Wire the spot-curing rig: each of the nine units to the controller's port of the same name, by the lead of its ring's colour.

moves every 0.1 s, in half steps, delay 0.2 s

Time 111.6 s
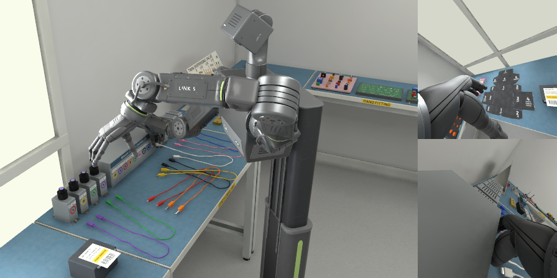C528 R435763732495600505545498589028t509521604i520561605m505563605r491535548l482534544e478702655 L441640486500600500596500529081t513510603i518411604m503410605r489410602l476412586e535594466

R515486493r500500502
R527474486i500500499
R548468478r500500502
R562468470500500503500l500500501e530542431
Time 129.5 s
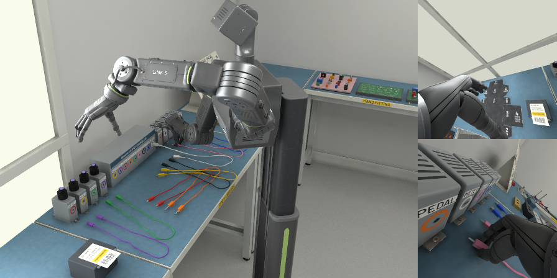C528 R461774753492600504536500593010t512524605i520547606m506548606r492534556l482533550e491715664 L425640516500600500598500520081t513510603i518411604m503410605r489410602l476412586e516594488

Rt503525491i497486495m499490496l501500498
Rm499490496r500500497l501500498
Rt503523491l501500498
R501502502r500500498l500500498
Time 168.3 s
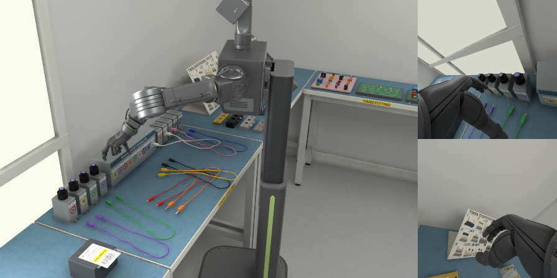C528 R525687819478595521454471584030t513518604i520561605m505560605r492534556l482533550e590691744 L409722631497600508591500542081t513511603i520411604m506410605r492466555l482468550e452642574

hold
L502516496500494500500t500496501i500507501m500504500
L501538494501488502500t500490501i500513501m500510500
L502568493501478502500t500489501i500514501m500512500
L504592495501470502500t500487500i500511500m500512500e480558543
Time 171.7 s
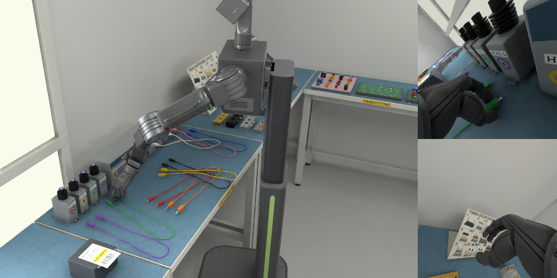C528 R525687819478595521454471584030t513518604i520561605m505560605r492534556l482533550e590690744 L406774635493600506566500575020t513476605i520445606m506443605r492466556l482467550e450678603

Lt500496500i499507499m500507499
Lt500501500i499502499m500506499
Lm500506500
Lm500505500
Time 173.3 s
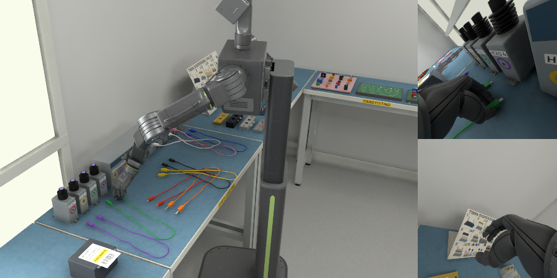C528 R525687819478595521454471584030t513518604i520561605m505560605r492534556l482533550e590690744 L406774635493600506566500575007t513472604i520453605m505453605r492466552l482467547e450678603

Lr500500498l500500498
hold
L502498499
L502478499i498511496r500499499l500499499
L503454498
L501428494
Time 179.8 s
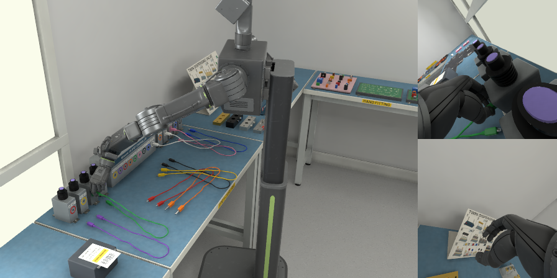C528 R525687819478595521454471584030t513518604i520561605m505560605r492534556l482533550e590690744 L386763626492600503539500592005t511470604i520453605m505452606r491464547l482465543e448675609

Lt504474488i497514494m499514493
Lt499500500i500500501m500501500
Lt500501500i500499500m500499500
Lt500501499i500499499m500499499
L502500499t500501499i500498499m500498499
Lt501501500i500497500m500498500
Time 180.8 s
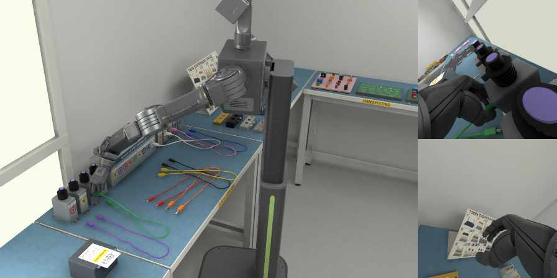C528 R525687819478595521454471584030t513518604i520561605m505560605r492534556l482533550e590690744 L386763626492600504540500592016t511475604i520447606m505447606r491464548l481465543e448675608

Lt501500501r500500502l500500502
Lt501499501r500500502l500500501
L508490494l500500501
L521472489l500500501
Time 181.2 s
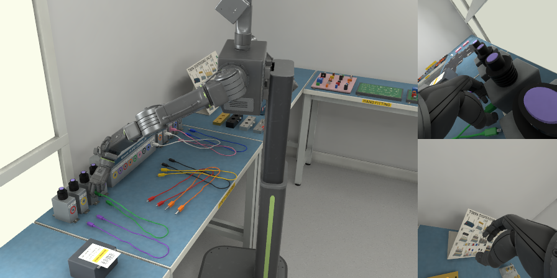C528 R525687819478595521454471584030t513518604i520561605m505560605r492534556l482533550e590690744 L386763625492600504540500592026t512480604i520442606m505442605r492465552l481466547e448675608

L543458480r500500502l501500501e491456433
L567452469500502500500e496446410
L583446456500508500500l501500501e504440394
L591436445500518497500e517434378
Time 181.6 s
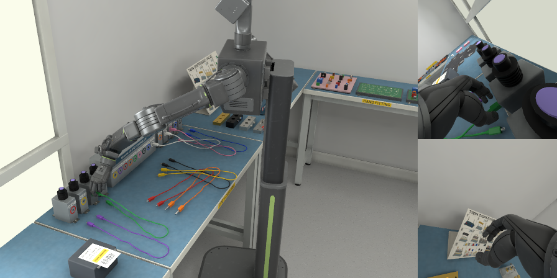C528 R525687819478595521454471584030t513518604i520561605m505560605r492534556l482533550e590690744 L388760624491600504540500592025t513479605i520441606m505441605r492466554l482467549e447672604

L586422438500528497500e528426372
L575408434500540497500l500501501
L564396433500546497500r500501500
L555390434502550499500
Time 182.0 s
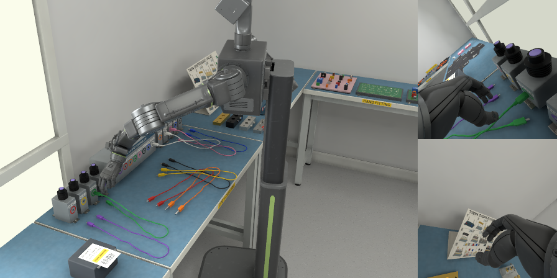C528 R525687819478595521454471584030t513518604i520561605m505560605r492534556l482533550e590690744 L401751617492600504546500589025t513479605i520441606m505441605r492466555l482467549e449662586

L553388434502552499500
L550388434500552500500e603432378
L551388435500554500500e619444386
L551388435500554500500
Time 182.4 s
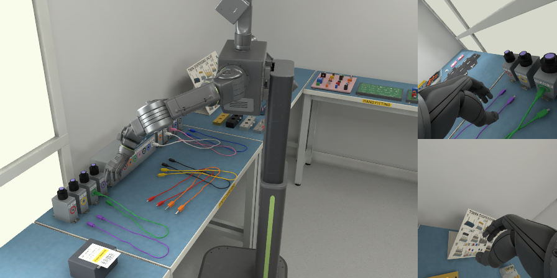C528 R525687819478595521454471584030t513518604i520561605m505560605r492534556l482533550e590690744 L410735607493600506567500574025t513479605i520441606m505441605r492467555l482468550e459650566

L551388438500552500500
L550390437500552500500
L544400443500548500500
L536418452500540500500
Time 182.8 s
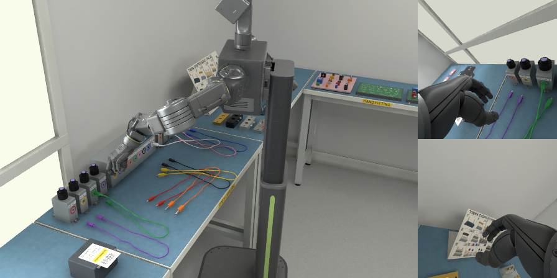C528 R525687819478595521454471584030t513518604i520561605m505560605r492534556l482533550e590690744 L417718597496600508585500553025t513479605i520441606m505441605r492467555l482468550e478643549

L526442468500528500500
L514466482
hold
L500494497
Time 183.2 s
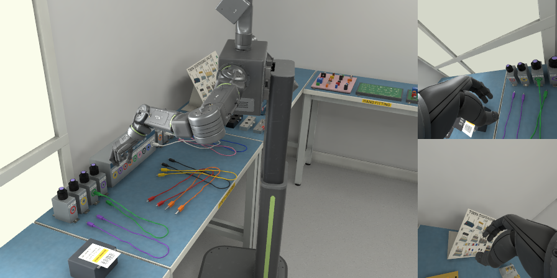C528 R525687819478595521454471584030t513518604i520561605m505560605r492534556l482533550e590690744 L423704589498600509595500533025t513479605i520441606m505441605r492467555l482468550e499645540

hold
hold
hold
B500502501
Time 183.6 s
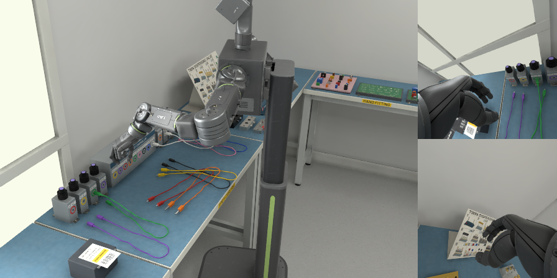C528 R525687819478595521454471584030t513518604i520561605m505560605r492534556l482533550e590690744 L424702588498600509595500530025t513479605i520441606m505441605r492467555l482468550e502645540

B500507506
B501516513
B501525520
B502534527
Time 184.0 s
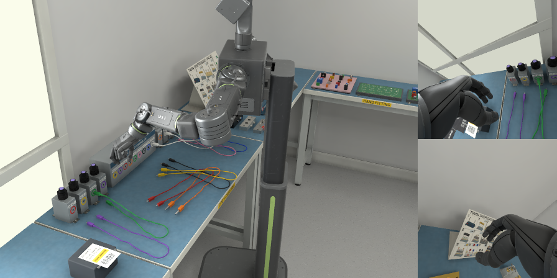C528 R523688818477595521453471584030t513518604i520561605m505560605r492534556l482533550e589690743 L425702586498600508595500531025t513479605i520441606m505441605r492467555l482468550e502645538

B502541533
B502548539
B501554544
B501560548
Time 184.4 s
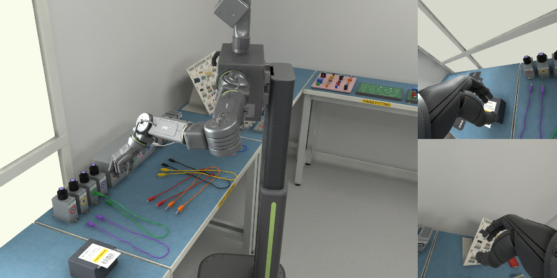C528 R507687801476595519447471579030t513518604i520561605m505560605r492534556l482533550e581690734 L428702562497600508592500539025t513479605i520441606m505441605r492467555l482468550e509645523

B501564551
B501567554
B501568556
L503500498 B501569557
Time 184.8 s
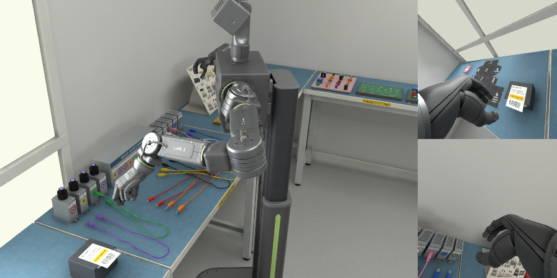C528 R484687770474595515436471571030t513518604i520561605m505560605r492534556l482533550e567690714 L439702522496600508586500551025t513479605i520441606m505441605r492467555l482468550e524645496

B501569557
B501569555
B501566553
B501562550
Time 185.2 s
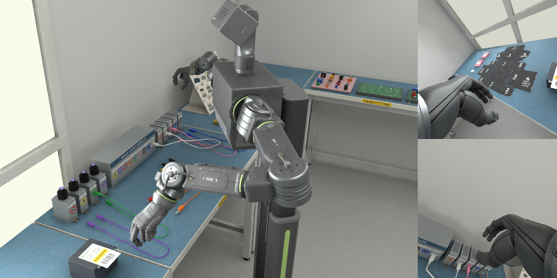C528 R463687730471595511425471560030t513518604i520561605m505560605r492534556l482533550e554690689 L459702478495600507576499564025t513479605i520441606m505441605r492467555l482468550e547645467

B501557547
B502552542
B502545537
B502538531
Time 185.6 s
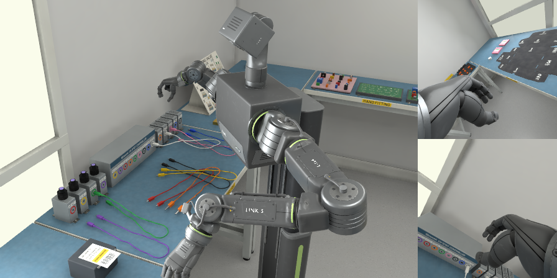C528 R451687692470595507418470549030t513518604i520561605m505560605r492534556l482533550e546690665 L483702443494600507567499575025t513479605i520441606m505441605r492467555l482468550e572645444

B501530525
B501522518
B500513510
hold
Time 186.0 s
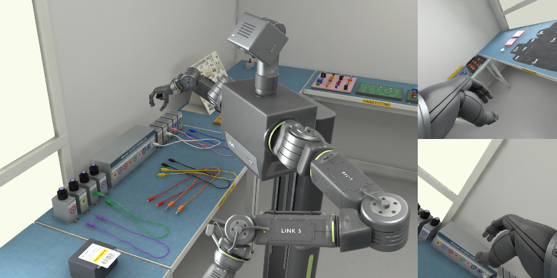C528 R446687670470595504414470542030t513518604i520561605m505560605r492534556l482533550e542690649 L499702424493600506560499580025t513479605i520441606m505441605r492467555l482468550e589645431

hold
hold
hold
hold
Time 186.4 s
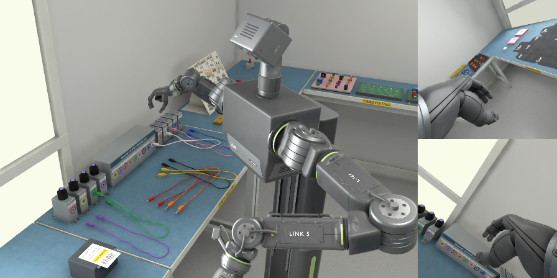C528 R445687668469595504413471541030t513518604i520561605m505560605r492534556l482533550e542690646 L501702422493600506559500581025t513479605i520441606m505441605r492467555l482468550e592645429

hold
hold
hold
hold
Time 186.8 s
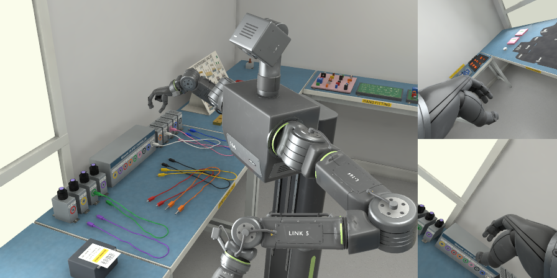C528 R445687667469595504413471541030t513518604i520561605m505560605r492534556l482533550e542690646 L501702422493600506559499581025t513479605i520441606m505441605r492467555l482468550e592645429

R502524506499508498500t500502500i500497500m500498500
R507548509498516494500t500510498i500496499m500496499r500500499
R512580516495528491500t500502500i500499500m500498500r499500500
R514604522493536488500t500508499i500497500m500496499r500500499
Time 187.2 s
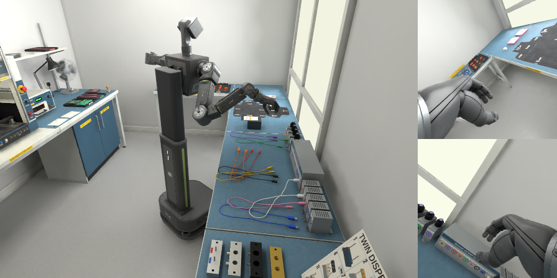C528 R587637588530595504594471483027t513519604i520559605m505559605r492534556l482533550e488639583 L466651809508600497465500406025t513479605i520441606m505441605r492467555l482468550e380594777

R493620471503544514500t500497501i500500501m500501501r500500501
R494628468506546515500
R493630466506548515500e499546552
R493630466508548514500e499530535
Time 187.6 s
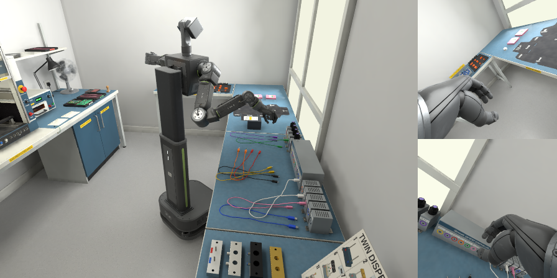C528 R586653584524597501591477465021t513524604i520557605m505557605r492534556l482533550e485645588 L466651809508600496465500406025t513479605i520441606m505441605r492467555l482468550e380594777

R492630464508548514500e502522527
R492630464508546514500e508512514
R492630464510546513500e514518520
R492630464510546513500e523526530
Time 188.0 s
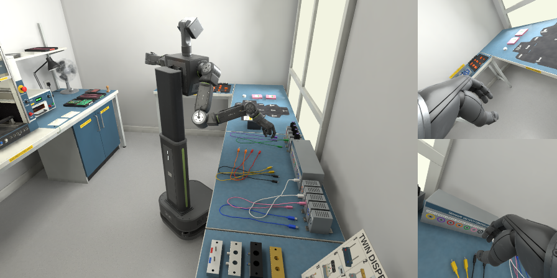C528 R585673579517599500580486442024t513521605i520558606m505558606r492534556l482533550e485650595 L466651809508600496465499406025t513479605i520441606m505441605r492467555l482468550e380594777

R492628464511546511500e531534541
R493622466510544509500e537536544
R493602472507538508500e534530538
R496578478507528506500r500500499
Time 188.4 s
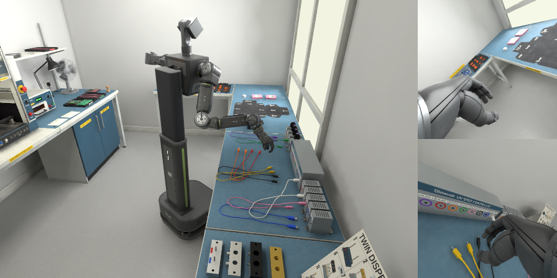C528 R583693573511599502565495424024t513521605i520558606m505558606r492534556l482533550e488654599 L466651809508600496465500406025t513479605i520441606m505441605r492467555l482468550e380594777

R497548486504518505500
R499526492
hold
R499504498500502500500
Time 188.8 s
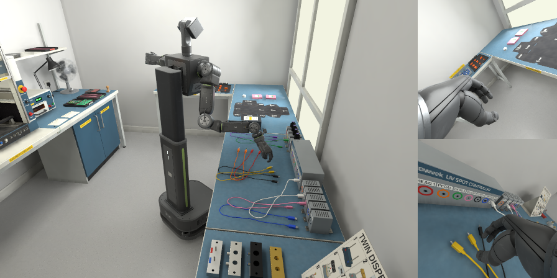C528 R583705570508600504552500415025t513521605i520558606m505558606r492533555l482533550e492658604 L466651809508600496465499406025t513479605i520441606m505441605r492467555l482468550e380594777

hold
hold
hold
R512518508500502500500
R523538519500504500500
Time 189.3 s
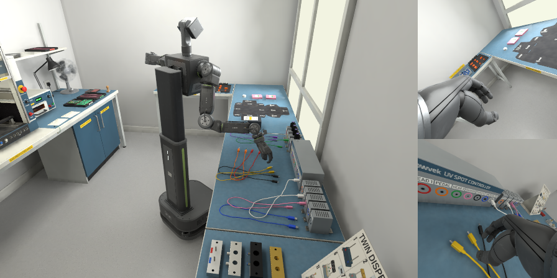C528 R583706570508600504551500414025t513521605i520558606m505558606r492533555l482533550e493658604 L466651809508600496465499406025t513479605i520441606m505441605r492467555l482468550e380594777

R532558526500506500500
R534566527500506500500
R528562521
R519556514
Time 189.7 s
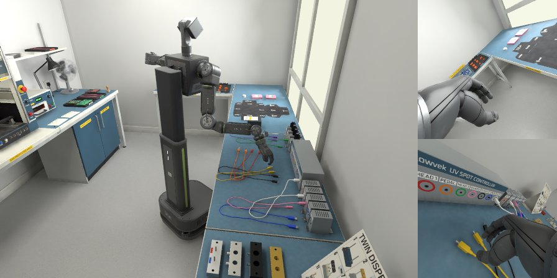C528 R586712572508600504549500413025t513521605i520558606m505558606r492533555l482533550e496660607 L466651809508600496465500406025t513479605i520441606m505441605r492467555l482468550e380594777

R510548509500502500500
R504540505
R501528502
hold
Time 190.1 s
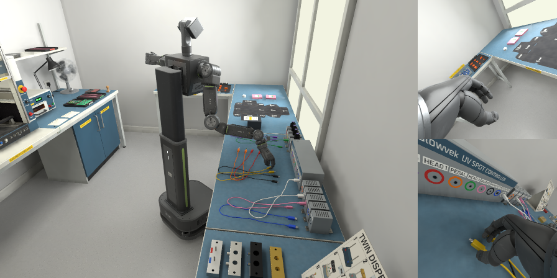C528 R589721575507600504548500412025t513521605i520558606m505558606r492533555l482533550e502662611 L466651809508600496465499406025t513479605i520441606m505441605r492467555l482468550e380594777

hold
Rt500503500i500497500m500497500
Rt500505500i500494500m500495500
Rt500505500i500494500
Rt500505500i500494500m500494500
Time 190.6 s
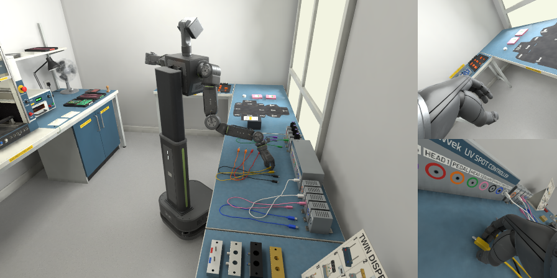C528 R589723575508600504548500412024t513521605i520557606m505558605r492533555l482533550e503662612 L466651809508600496465499406025t513479605i520441606m505441605r492467555l482468550e380594777

Rt500504500i500494500m500494500
Rt500505500i500494500m500494500
Rt500500499i500498499m500493499
Rt500500499m500493499
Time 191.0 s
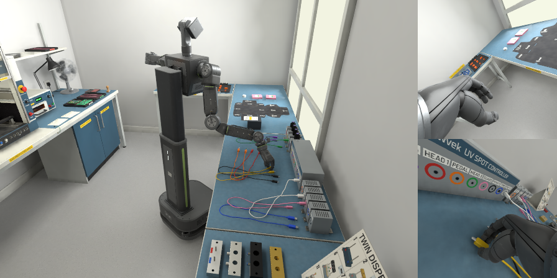C528 R589723575508600504548500412013t513527605i520550606m505555606r492533555l482533550e503662612 L466651809508600496465499406025t513479605i520441606m505441605r492467555l482468550e380594777

Rm500494500
Rt500506499i499496499m500498499
Rt501514496i499493498m499496497r500501498l500501499
Rt502521492i498489496m499492495r500500497l500500498
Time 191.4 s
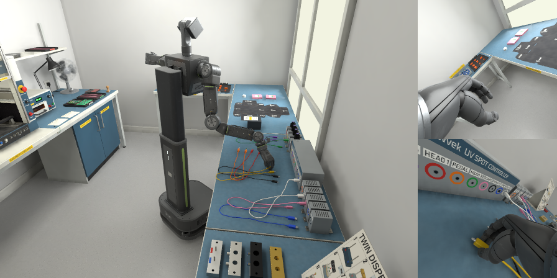C528 R589723575508600504548500412010t513526604i520549605m506549606r492533555l482533550e503662612 L466651809508600496465499406025t513479605i520441606m505441605r492467555l482468550e380594777

Rt503521492i498489496m499491495
Rr500500498l501500498
Rr500500498l501501498
Rr500500498
